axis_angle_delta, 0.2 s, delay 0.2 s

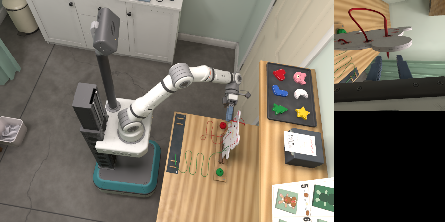R 583 42 338, -5 -96 -26, -4 -26 97, 30. Base. Camera 239 -630 1615, 1 47 -89, 99 11 7

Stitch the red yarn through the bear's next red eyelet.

position: 2.2 -0.7 -0.2; rotation: 0.29 -0.95 -0.13 0.9; gripper: 2.7
base: 0.0 0.0 0.0
